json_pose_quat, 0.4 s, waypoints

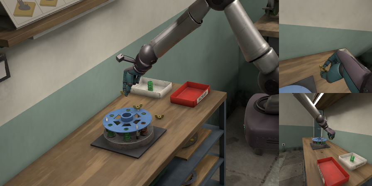R 652 -98 966, 28 17 -95, 51 -86 0, 6, tips 16 29 124, 16 56 126, 7 45 65, -10 42 58, -22 41 53. Camera 80 1542 1815, 27 -85 -44, -96 -26 -8
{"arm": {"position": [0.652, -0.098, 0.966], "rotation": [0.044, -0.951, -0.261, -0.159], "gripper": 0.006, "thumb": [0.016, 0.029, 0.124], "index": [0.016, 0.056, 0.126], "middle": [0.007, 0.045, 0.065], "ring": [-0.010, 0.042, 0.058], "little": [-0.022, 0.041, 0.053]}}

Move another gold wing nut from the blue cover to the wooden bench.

{"arm": {"position": [0.644, -0.149, 0.879], "rotation": [0.038, -0.962, -0.220, -0.160], "gripper": 0.000, "thumb": [0.017, 0.036, 0.123], "index": [0.017, 0.049, 0.124], "middle": [0.007, 0.044, 0.065], "little": [-0.021, 0.041, 0.053]}}
